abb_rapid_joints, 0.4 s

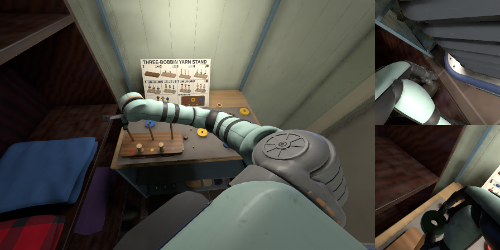R joints 51 29 -43 104 56 -102 115, 529 -42 996, 10 36 -93, 97 -26 0, 21, tips 13 16 91, 14 61 92, 5 38 54. L joints -16 14 -32 43 -36 3 38, 39 247 466, -25 13 -96, -85 44 28, 81, tips 13 10 103, 18 -89 104, 3 -90 105. Torso joints 311. Base. Head -36 48. Camera 87 -45 1435, 50 -39 -77, -58 -81 4
T_ROB_R: MoveAbsJ [50.7,28.9,-43.0,104.4,55.7,-101.9,114.9], vmax, fine, tool0;
T_ROB_R: g_MoveTo 20.6;
T_ROB_R: Set_thumb [13.4,16.2,90.7];
T_ROB_R: Set_index [13.7,61.2,91.7];
T_ROB_R: Set_middle [5.3,37.6,53.8];
T_ROB_L: MoveAbsJ [-16.1,14.5,-31.9,42.5,-36.4,2.9,38.2], vmax, fine, tool0;
T_ROB_L: g_MoveTo 80.6;
T_ROB_L: Set_thumb [12.7,10.4,103.3];
T_ROB_L: Set_index [17.8,-89.0,104.3];
T_ROB_L: Set_middle [3.4,-89.5,105.2];
Set_torso [310.6];
Set_base [0.0,0.0,0.0];
Set_head [-35.6,47.9];

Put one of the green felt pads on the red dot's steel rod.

T_ROB_R: MoveAbsJ [49.5,28.7,-43.8,103.8,53.6,-99.8,114.1], vmax, fine, tool0;
T_ROB_R: g_MoveTo 5.4;
T_ROB_R: Set_thumb [13.2,18.2,89.7];
T_ROB_R: Set_index [13.8,56.8,90.4];
T_ROB_R: Set_middle [5.3,37.9,53.5];
T_ROB_L: Set_thumb [12.7,10.3,103.3];
Set_base [-0.2,-0.1,0.0];
